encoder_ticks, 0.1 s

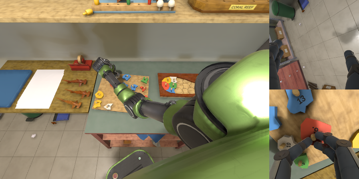R joints -8 33 66 -37 -85 -111, 690 -206 66, 0 0 -100, -46 89 0, 3, tips 0 -12 145, 12 10 148, -12 6 146. L joints 85 -12 113 0 -108 -64, 189 526 2, 59 14 -80, -72 -36 -60, 126, tips 0 75 145, 12 -74 147, -12 -74 147. Torso joints 625. Base. Head -32 56. Camera 94 -37 819, 47 -30 -83, -53 -85 0
1961,2427,2796,1622,1085,784,3,0,-12,145,12,10,148,-12,6,146,3017,1909,3338,2049,815,1323,126,0,75,145,12,-74,147,-12,-74,147,625,0,0,2048,1685,2685

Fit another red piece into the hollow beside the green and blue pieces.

1990,2387,2911,1630,1031,736,0,0,-9,145,12,5,146,-12,5,146,3017,1909,3339,2050,815,1323,126,0,75,145,12,-74,147,-12,-74,147,625,0,0,2048,1685,2685
